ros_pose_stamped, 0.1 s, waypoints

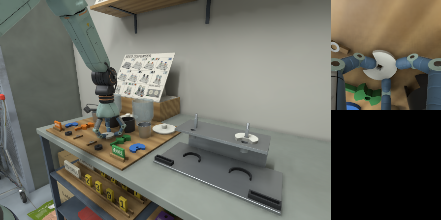R 432 137 12, -1 -1 -100, 100 -1 -1, 37, tips 0 -27 132, 23 14 132, -23 14 132. Base. Camera 15 -434 311, 80 54 -26, 56 -83 0
pose: {position: {x: 0.4324, y: 0.1373, z: 0.0122}, orientation: {x: 0.711, y: 0.703, z: -0.005, w: 0.000}}
gripper: {position: 0.0374}
thumb: {thumb_x: 0.0000, thumb_y: -0.0268, thumb_z: 0.1318}
index: {index_x: 0.0230, index_y: 0.0137, index_z: 0.1319}
middle: {middle_x: -0.0226, middle_y: 0.0138, middle_z: 0.1320}
base: {forward: 0.0000, left: 0.0000, turn_left: 0.000}

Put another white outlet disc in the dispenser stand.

pose: {position: {x: 0.4338, y: 0.1284, z: 0.0282}, orientation: {x: 0.712, y: 0.702, z: -0.004, w: 0.000}}
gripper: {position: 0.0229}
thumb: {thumb_x: 0.0000, thumb_y: -0.0210, thumb_z: 0.1290}
index: {index_x: 0.0143, index_y: 0.0084, index_z: 0.1270}
middle: {middle_x: -0.0139, middle_y: 0.0082, middle_z: 0.1268}
base: {forward: 0.0000, left: 0.0003, turn_left: -0.001}
